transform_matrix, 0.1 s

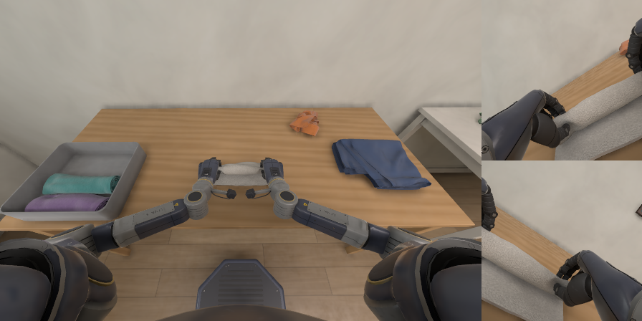R 512 -100 846, 54 10 -84, 84 -1 54, 8, tips 17 38 123, 21 61 125, 5 61 125, -13 56 122, -28 58 109. L 511 97 847, 54 -10 -84, -84 -1 -54, 12, tips 17 -36 123, 21 -63 125, 4 -63 125, -12 -58 122, -28 -59 109. Base. Head 0 52. Camera 108 0 1423, 62 0 -79, 0 -100 0
right matrix: -0.051 0.840 0.540 0.512 0.995 -0.007 0.104 -0.100 0.091 0.542 -0.835 0.846; gripper: 0.008; thumb: 0.017 0.038 0.123; index: 0.021 0.061 0.125; middle: 0.005 0.061 0.125; ring: -0.013 0.056 0.122; little: -0.028 0.058 0.109
left matrix: -0.051 -0.841 0.539 0.511 -0.994 -0.007 -0.105 0.097 0.092 -0.542 -0.836 0.847; gripper: 0.012; thumb: 0.017 -0.036 0.123; index: 0.021 -0.063 0.125; middle: 0.004 -0.063 0.125; ring: -0.012 -0.058 0.122; little: -0.028 -0.059 0.109
base: 0.000 0.000 0.000
head: -0.002 0.902

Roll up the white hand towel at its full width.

right matrix: -0.049 0.850 0.525 0.506 0.995 -0.007 0.104 -0.100 0.092 0.527 -0.845 0.843; gripper: 0.000; thumb: 0.017 0.050 0.119; index: 0.021 0.052 0.122; middle: 0.005 0.056 0.123; ring: -0.013 0.055 0.122; little: -0.028 0.057 0.109
left matrix: -0.050 -0.850 0.524 0.504 -0.995 -0.002 -0.097 0.097 0.084 -0.526 -0.846 0.843; gripper: 0.000; thumb: 0.017 -0.048 0.119; index: 0.021 -0.054 0.122; middle: 0.005 -0.059 0.123; ring: -0.012 -0.057 0.122
head: 0.000 0.902
